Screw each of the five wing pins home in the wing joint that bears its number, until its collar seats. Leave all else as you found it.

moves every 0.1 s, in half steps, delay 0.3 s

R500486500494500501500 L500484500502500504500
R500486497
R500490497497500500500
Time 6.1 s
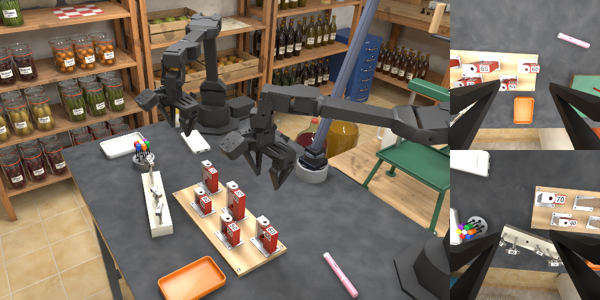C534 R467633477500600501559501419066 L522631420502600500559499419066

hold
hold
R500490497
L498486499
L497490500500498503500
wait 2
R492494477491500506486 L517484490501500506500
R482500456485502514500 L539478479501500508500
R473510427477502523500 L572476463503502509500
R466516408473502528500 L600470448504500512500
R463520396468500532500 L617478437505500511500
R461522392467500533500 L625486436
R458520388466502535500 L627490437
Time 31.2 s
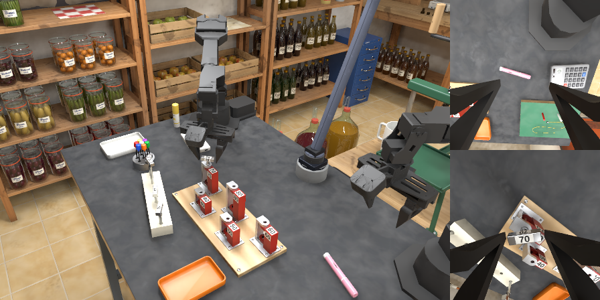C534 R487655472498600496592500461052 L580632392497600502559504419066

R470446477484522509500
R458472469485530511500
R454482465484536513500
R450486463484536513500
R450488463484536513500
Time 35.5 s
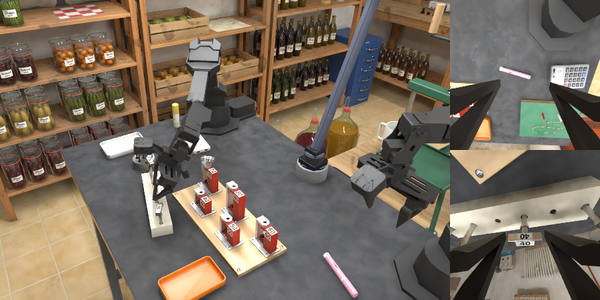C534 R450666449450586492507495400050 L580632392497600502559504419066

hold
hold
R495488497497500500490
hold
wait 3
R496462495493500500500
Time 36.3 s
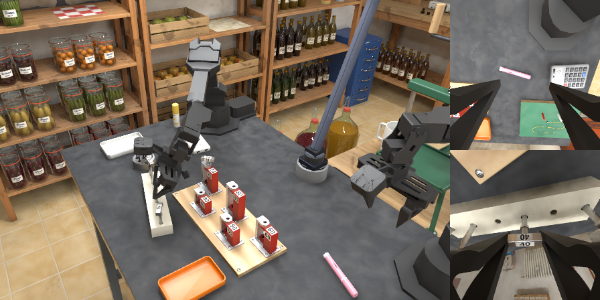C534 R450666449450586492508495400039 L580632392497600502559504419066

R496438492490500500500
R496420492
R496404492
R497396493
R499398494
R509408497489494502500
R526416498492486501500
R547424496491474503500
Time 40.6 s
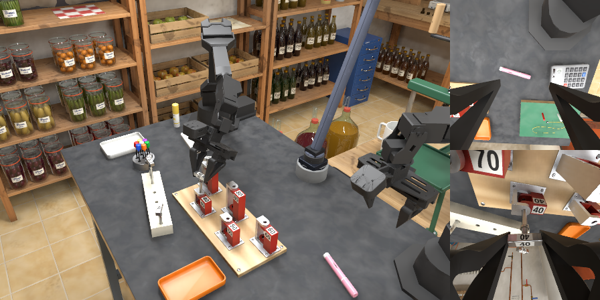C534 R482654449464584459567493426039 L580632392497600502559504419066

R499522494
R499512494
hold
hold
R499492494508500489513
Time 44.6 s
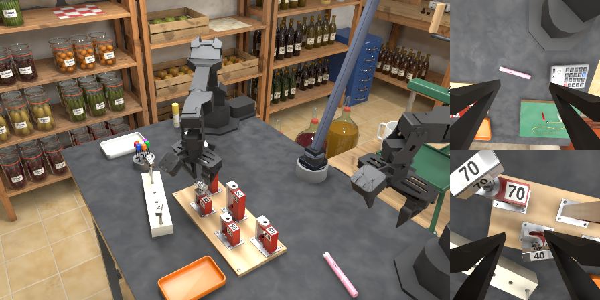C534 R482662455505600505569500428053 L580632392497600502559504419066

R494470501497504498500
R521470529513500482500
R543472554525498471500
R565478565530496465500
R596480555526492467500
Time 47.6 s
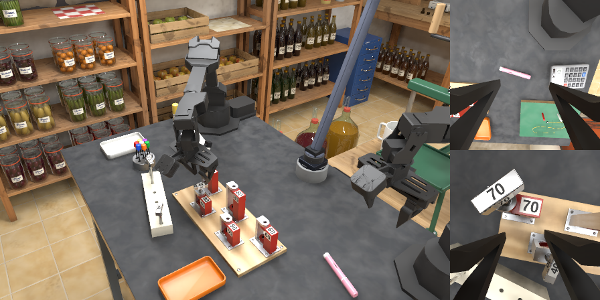C534 R483663461514598515567502426052 L580632392497600502559504419066

R421468452468510524500
R456468469
R486468500496506499500
R515468527513500482500
R541472553525498471500
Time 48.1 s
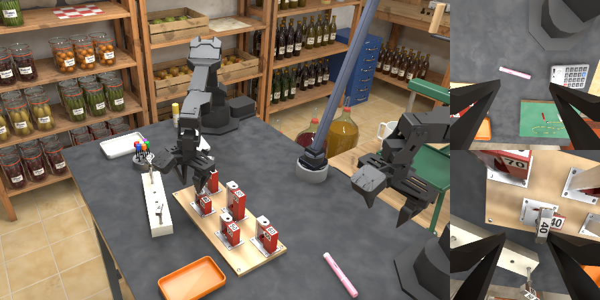C534 R474663449495600494568499427052 L580632392497600502559504419066

R568478564531494466500
R598484556527492468500
R611484543522490472500
R584484534515490479500
R542482527509492484500
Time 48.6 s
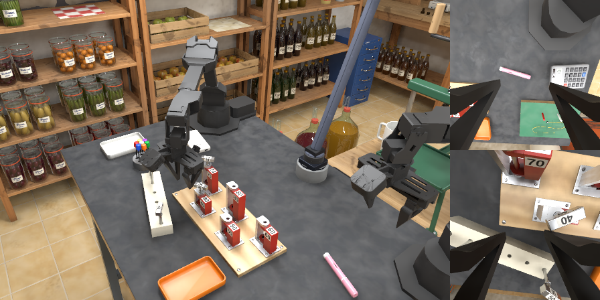C534 R471662456503600504563501422052 L580632392497600502559504419066

R515482517
R496480509499498494500
hold
hold
hold
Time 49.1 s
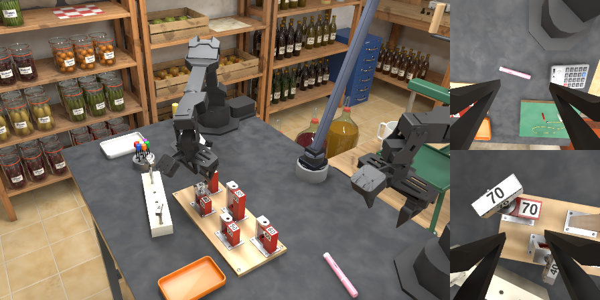C534 R483663462516597517566502425052 L580632392497600502559504419066

R501476498
R499476494494500501500
R495470472483498510500
R485466448471496521500
R469462425459492530500
R452462418454490534500
R420464422454492534500
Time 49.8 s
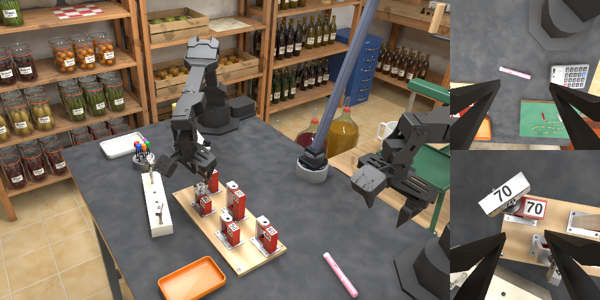C534 R482663463517597518566502425052 L580632392497600502559504419066

R402468434459494530500
R419468448467496523500
R451470466477498516500
R477470498494496501500
R508470527511492488500
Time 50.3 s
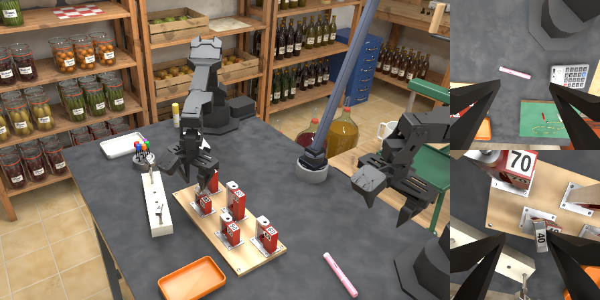C534 R477663451498600497574499432053 L580632392497600502559504419066

R538474553525488478500
R566478566531484473500
R594480554526482477500
R605480539518482481500
R575480528512480486500
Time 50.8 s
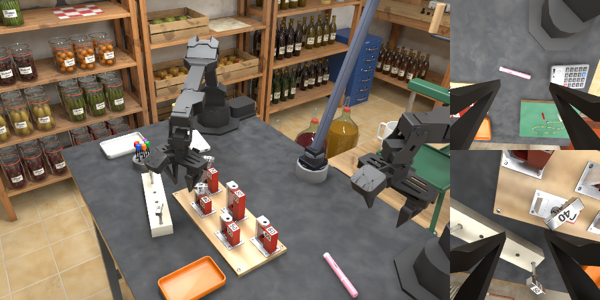C534 R470662450495600495574500433052 L580632392497600502559504419066

R540478520507478490500
R520472502497468498500
R501470484488464504500
R496468475483458507500
R501468467480454508500
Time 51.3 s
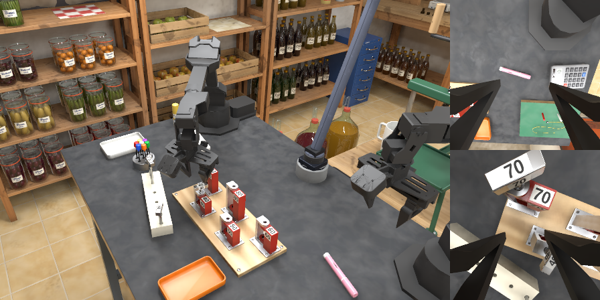C534 R481663461508599514580502441052 L580632392497600502559504419066

R506470467478454507500
R508470467478454507500
R506472467479454505500
R505470469481454503500
R505468469481454503500
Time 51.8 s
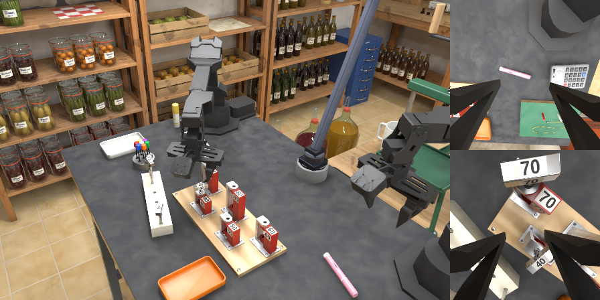C534 R481662459503599512593502463052 L580632392497600502559504419066

R504468466479456502500
R505468465477456501500
R505468465478456500500
R506472470481454499500
R508476479484458499500
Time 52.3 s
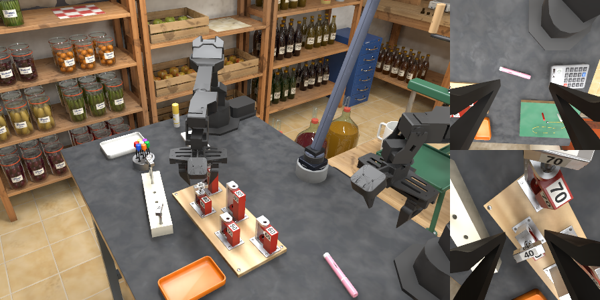C534 R482663454499600503600501498052 L580632392497600502559504419066

R507476483487470498500
R505476489490484498500
R502474494491494499482
hold
hold
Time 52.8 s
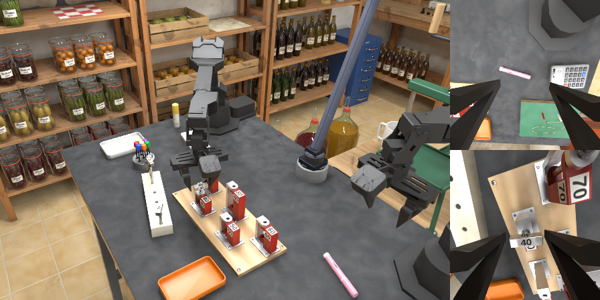C534 R482663450500600495597501526052 L580632392497600502559504419066

hold
R499470494
hold
R499468494493508500493
R497466493493522500504
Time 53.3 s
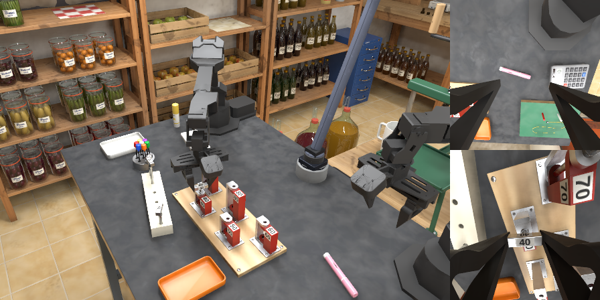C534 R483663450501600495595501530039 L580632392497600502559504419066

R497464493491536499500
R497462493490544500500
R497462493490546500500
R497460493490546500500
R497460493490544500500
R497462493490544500500
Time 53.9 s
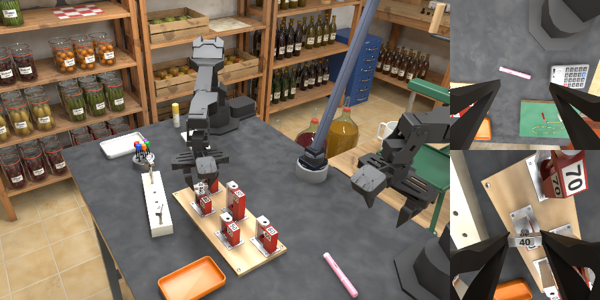C534 R483663450500600495599501515039 L580632392497600502559504419066

R497464491490544500500
R497466491493544500500
R497470491493544500500
R497472491493544500500
R497474491493544500500
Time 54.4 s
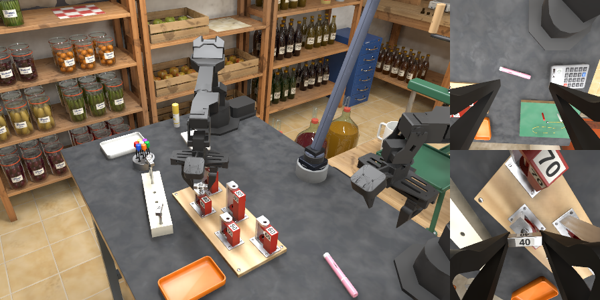C534 R483663450499600495598500479039 L580632392497600502559504419066

R497474491494544501500
R497476491494546501500
R497476491494546501500
R497476491493546500500
R497476491493548500500
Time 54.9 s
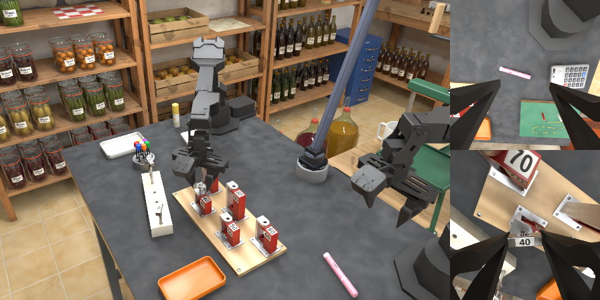C534 R483663450497600495587500450039 L580632392497600502559504419066

R497476491493548500500
R497476491493550500500
R497476491493542500500
R497476491493530500500
hold
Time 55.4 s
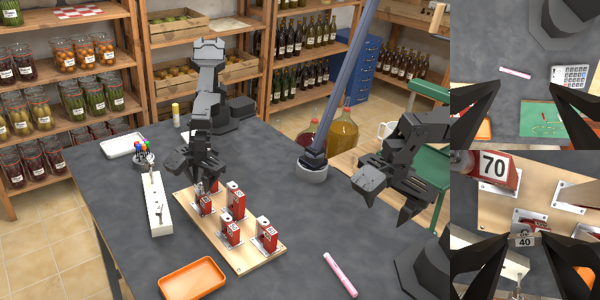C534 R482663450496600496568500426039 L580632392497600502559504419066

hold
R499476492494508501510
R499476492494504501512
R499476492494500501500
hold
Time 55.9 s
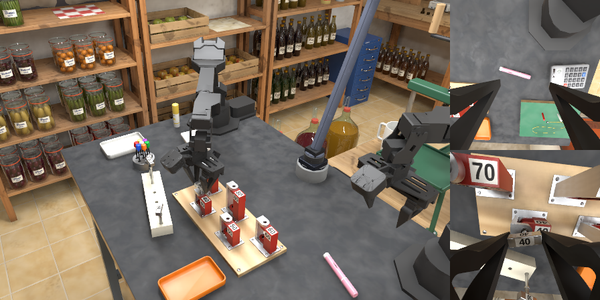C534 R482663450495600496560500420040 L580632392497600502559504419066

hold
R500474493
R500450493493498500500
R496424495490498500500
R482416505487500505500
R461414517482506512500
